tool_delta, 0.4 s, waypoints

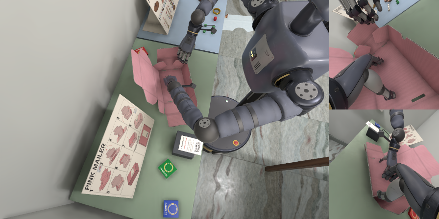R 140 841 679, -1 100 -5, -46 -5 -89, 43, tips 15 18 124, 21 76 125, 4 76 125, -12 77 121, -28 78 109. L 55 958 546, -2 100 3, 11 3 -99, 96, tips 16 11 122, 21 -104 125, 4 -107 126, -12 -107 122, -28 -104 102. Base. Camera 973, 1 92 39, 100 -1 0

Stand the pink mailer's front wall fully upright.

R518520549506497532495t500502500i500498500m500498500r500498500l500498500 L504506523496502500490t501497501i501498499m499505502 B500500500
